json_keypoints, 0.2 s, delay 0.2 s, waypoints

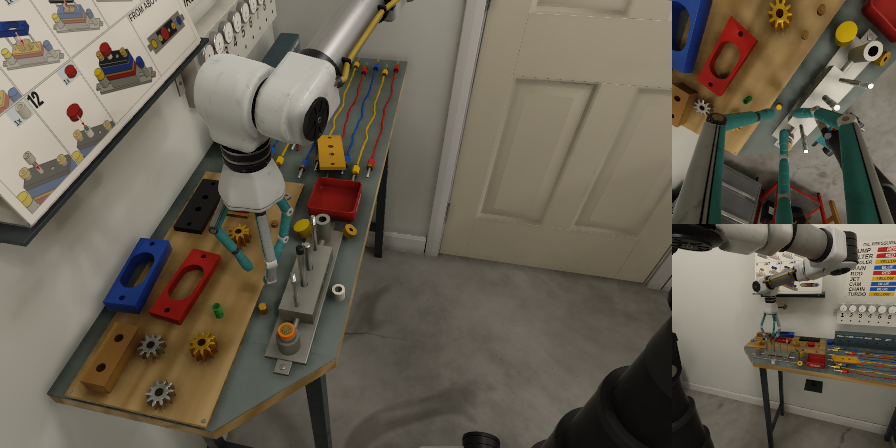R 535 -117 98, 4 4 -100, -100 -9 -4, 31, tips 0 -22 199, 19 11 199, -19 11 200. Base. Camera 314 303 663, 17 -67 -72, -98 -21 -3
{"arm": {"points": [531.1, -121.7, 218.2, 560.9, -114.9, 99.3, 509.6, -119.3, 97.4], "thumb": [0.0, -22.2, 199.4], "index": [19.0, 11.0, 199.4], "middle": [-19.3, 11.1, 199.7]}, "base": [0.0, 0.0, 0.000]}

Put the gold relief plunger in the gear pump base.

{"arm": {"points": [543.8, -102.5, 154.6, 569.9, -101.0, 34.8, 519.4, -103.3, 34.4], "thumb": [0.0, -20.9, 199.0], "index": [18.6, 11.4, 199.3], "middle": [-19.4, 11.1, 199.6]}, "base": [0.1, -0.6, 0.001]}
